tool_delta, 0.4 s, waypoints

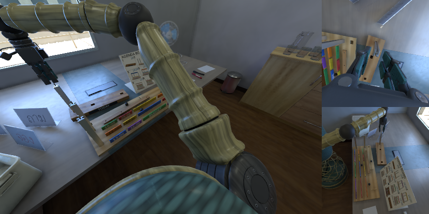R -561 271 492, -1 100 -1, -61 0 79, 34. Camera 545, 0 69 72, 100 0 0

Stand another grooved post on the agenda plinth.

R483427471500499500499
